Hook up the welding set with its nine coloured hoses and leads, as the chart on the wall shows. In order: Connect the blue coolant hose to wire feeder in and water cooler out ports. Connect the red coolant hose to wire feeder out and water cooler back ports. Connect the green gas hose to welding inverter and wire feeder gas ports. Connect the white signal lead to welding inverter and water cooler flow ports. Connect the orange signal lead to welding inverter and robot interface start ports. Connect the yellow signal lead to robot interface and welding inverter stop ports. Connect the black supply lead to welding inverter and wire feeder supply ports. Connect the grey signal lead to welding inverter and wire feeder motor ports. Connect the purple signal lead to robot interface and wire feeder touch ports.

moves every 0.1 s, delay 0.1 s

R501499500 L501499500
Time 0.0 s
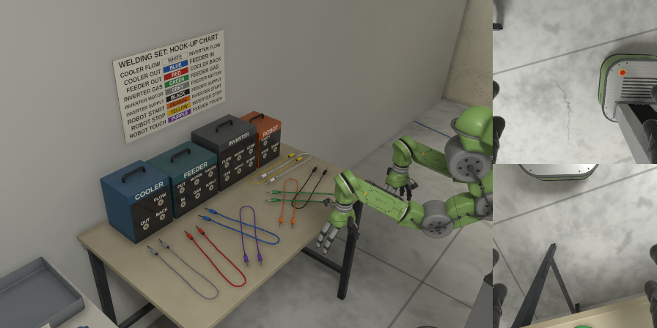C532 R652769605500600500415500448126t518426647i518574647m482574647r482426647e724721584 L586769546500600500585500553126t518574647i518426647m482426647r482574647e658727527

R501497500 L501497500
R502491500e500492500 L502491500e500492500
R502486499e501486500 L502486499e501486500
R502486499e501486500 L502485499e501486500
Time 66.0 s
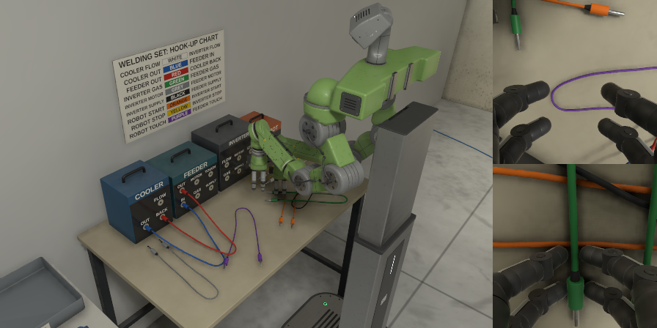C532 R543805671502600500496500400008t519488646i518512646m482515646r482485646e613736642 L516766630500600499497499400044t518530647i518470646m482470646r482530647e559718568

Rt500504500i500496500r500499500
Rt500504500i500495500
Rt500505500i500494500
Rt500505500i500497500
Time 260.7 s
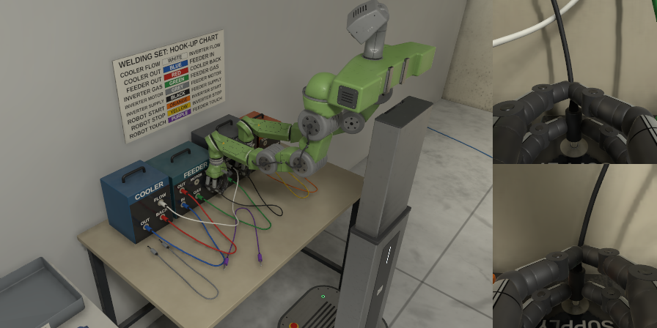C532 R502791691498600502437500422000t519501644i518510648m482513646r482489645e574718666 L471792654501600500432500427000t519500645i518491648m482487647r482512646e527719605

Rm500466478r500533479 L491498508
hold
Rm500465477
Rr500533478
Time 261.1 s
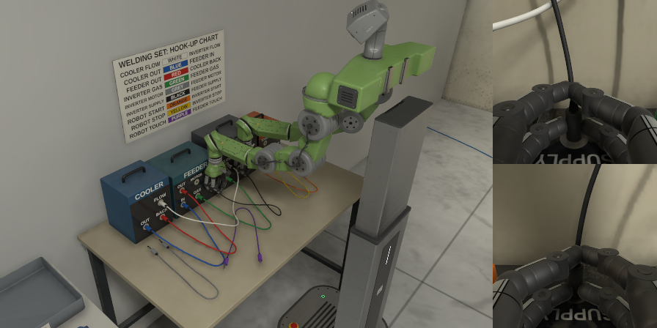C532 R500790692497600503437500423000t520501644i518510647m482510645r482490645e574718666 L469792656499600500432500427000t519500645i518491648m482487647r482512646e526719606

L495497506
L497498503
L500500501
L500500501
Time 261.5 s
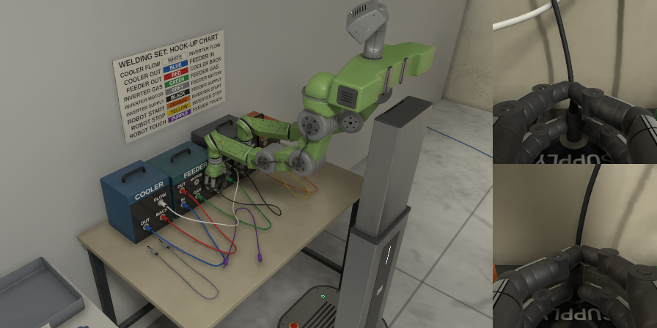C532 R500790692497600502436500423000t520501644i518510647m482510645r482490644e574718666 L469792656499600501432500427000t519500645i518491648m482487647r482512646e527719606

L500499501
L498499502
L496499503
L496499505
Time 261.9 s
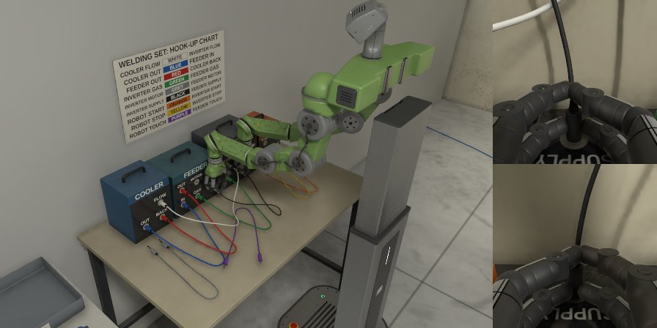C532 R500791692496600503436500423000t520501644i518510647m482510645r482490644e574718666 L469792656500600501432500427000t519500645i518491648m482487647r482512646e527719605

L495499505
hold
L495498505
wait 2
Rt498518488i500464475m500469481r500529482
Rt499500497i500484489m500488493r500512493
Rt499478502i500510498m500511500r500489501
